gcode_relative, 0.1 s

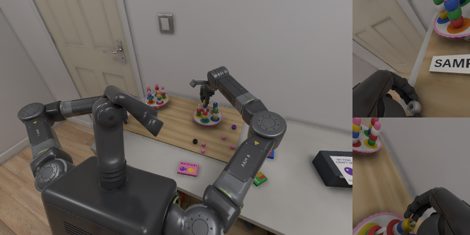R 721 -96 862, 0 0 -100, 87 50 0, 19, tips 14 29 124, 24 64 125, 6 64 125, -10 41 61, -22 40 55. L 547 312 785, 0 0 -100, -78 -62 0, 21, tips 15 -29 125, 23 -64 125, 6 -66 126, -10 -40 66, -22 -39 59. Base. Camera -40 -248 1403, 71 30 -64, 34 -94 -7

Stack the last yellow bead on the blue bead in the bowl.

T1 G91 G1 X-0.7 Y-0.1 Z5.4 A0.0 B0.0 C0.0 S23.7
T2 G91 G1 X-0.4 Y0.3 Z-0.4 A0.0 B0.0 C0.0 S9.3
T2 M100 (thumb) 0.5 -7.6 -2.0
T2 M100 (index) -0.3 4.7 -1.4
T2 M100 (middle) 0.0 4.3 -1.6
T2 M100 (ring) 0.0 0.0 -2.2
T2 M100 (little) 0.4 0.0 -1.5
